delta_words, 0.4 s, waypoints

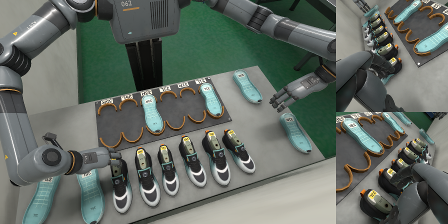R -231 625 142, -12 99 -3, 92 12 38, 87, tips 17 -5 123, 28 99 125, 6 98 125, -17 98 121. L 476 561 378, 13 99 4, 92 -14 36, 83, tips 17 3 123, 28 -97 125, 6 -96 124, -17 -97 121. Base. Camera 796, 1 87 49, 100 -1 0

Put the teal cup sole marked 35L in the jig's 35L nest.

R left 66 down 43 near 55 tipnear 1 open 1t500500500i500500500m500500500r500500500 L right 0 open 1t500500500i500500500m500500500r500500500
